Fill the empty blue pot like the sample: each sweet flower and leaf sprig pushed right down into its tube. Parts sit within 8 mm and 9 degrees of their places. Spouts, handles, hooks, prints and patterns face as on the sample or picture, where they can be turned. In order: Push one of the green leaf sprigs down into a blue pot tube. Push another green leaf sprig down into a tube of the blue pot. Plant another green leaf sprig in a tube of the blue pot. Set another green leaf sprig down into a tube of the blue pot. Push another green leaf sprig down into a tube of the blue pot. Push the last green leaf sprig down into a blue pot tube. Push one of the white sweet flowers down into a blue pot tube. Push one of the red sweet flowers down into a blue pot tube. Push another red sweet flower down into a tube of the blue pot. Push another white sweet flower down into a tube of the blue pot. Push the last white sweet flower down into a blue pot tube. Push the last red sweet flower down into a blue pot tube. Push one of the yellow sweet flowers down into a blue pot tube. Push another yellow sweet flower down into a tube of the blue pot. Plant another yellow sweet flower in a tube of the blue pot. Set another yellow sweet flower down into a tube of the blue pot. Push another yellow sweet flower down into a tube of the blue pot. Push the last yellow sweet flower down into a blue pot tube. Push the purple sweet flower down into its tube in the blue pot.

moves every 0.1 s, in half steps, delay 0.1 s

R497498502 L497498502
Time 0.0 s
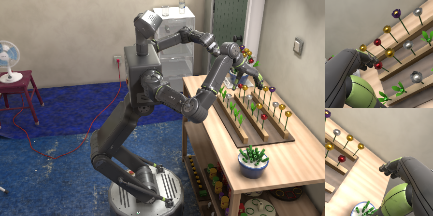C532 R593687595501600500598499520096t515488623i521606624m504606625r487607622l472604602e530688548 L583716695500600500402500481096t515512623i521394624m504394625r487393622l472396602e531685761

R497492502 L497492502
R497476502e501482502 L498478501e502482499
R498460501e500464500 L498462501e502464499
R498452501e499454498 L497452502e500454500
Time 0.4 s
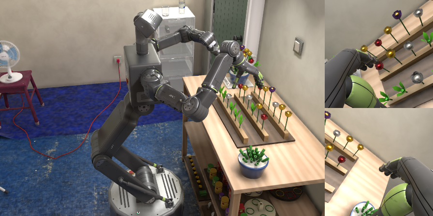C532 R593683595501600501598499520096t515488623i521606624m504606625r487607622l472604602e530687549 L583713695500600500402500481096t515512623i521394624m504394625r487393622l472396602e531684761

R497458502e497456499 L497458502e500458500
R497468502e497466499 L497468502e502468499
R497482502 L497482502e502486499
Le502496496
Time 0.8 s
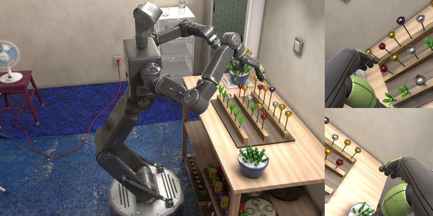C532 R593675595500600500598500520096t515488623i521606624m504606625r487607622l472604602e530678548 L583705695500600500402500481096t515512623i521394624m504394625r487393622l472396602e531675761

hold
hold
hold
hold
B501495497
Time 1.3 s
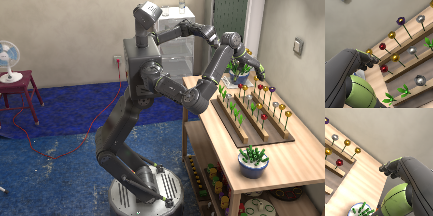C532 R593676595500600500598499519096t515488623i521606624m504606625r487607622l472604602e529677548 L583705695500600500402500481096t515512623i521394624m504394625r487393622l472396602e531674761

B502486490
B503475482
B505466475
B506457469
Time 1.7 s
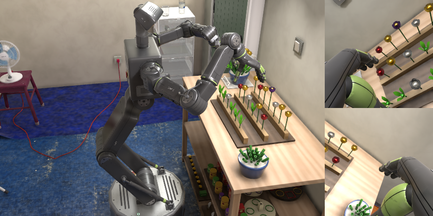C532 R593675588501600500599499517096t515488623i521606624m504606625r487607622l472604602e528677541 L586705688500600500401500484096t515512623i521394624m504394625r487393622l472396602e536674754

B506452465
B506448463
B506447462
B506448463
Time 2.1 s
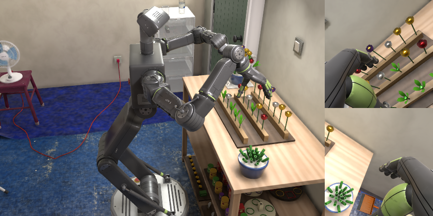C532 R590676549500600500600500505096t515488623i521606624m504606625r487607622l472604602e518677508 L595705649500600500400500496096t515512623i521394624m504394625r487393622l472396602e555674718

B506451465
B506457469
B505465474
B504473480
